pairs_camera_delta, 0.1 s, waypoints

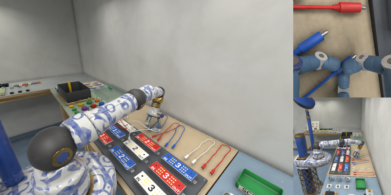R 20 209 916, -25 97 -1, -97 -25 -2, 7, tips 0 -12 130, 8 5 125, -11 9 131. Base. Camera 538, 1 -93 -37

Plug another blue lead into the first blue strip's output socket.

position x=-2 y=+6 z=+2 rotation rx=-0.4 ry=-1.3 rz=+0.3 grip=-7 thumb thumb_x=+0 thumb_y=+3 thumb_z=-2 index index_x=+0 index_y=+0 index_z=+2 middle middle_x=+6 middle_y=-6 middle_z=-4 | base forward=+0 left=-1 turn_left=+0.0
